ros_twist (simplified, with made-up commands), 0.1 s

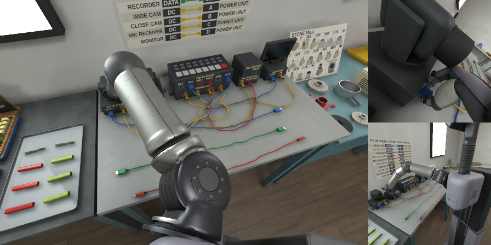R 364 -579 35, 10 -22 -97, -88 -48 2, 11, tips 4 24 103, 22 44 104, 7 50 108, -8 37 47. Base. Head -77 53. Camera 59 -68 631, 14 -59 -80, -97 -22 0

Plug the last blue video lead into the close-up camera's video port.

twist: {linear: {x: 0.000, y: 0.000, z: 0.000}, angular: {x: 0.00, y: 0.00, z: 0.00}}
gripper: {position: 0.000}
thumb: {thumb_x: 0.000, thumb_y: 0.000, thumb_z: 0.000}
index: {index_x: 0.000, index_y: 0.000, index_z: 0.000}
middle: {middle_x: 0.000, middle_y: 0.000, middle_z: 0.000}
ring: {ring_x: 0.000, ring_y: 0.000, ring_z: 0.000}
cmd_vel: {linear: {x: 0.000, y: 0.000}, angular: {z: 0.00}}
head: {pan: 0.00, tilt: 0.00}
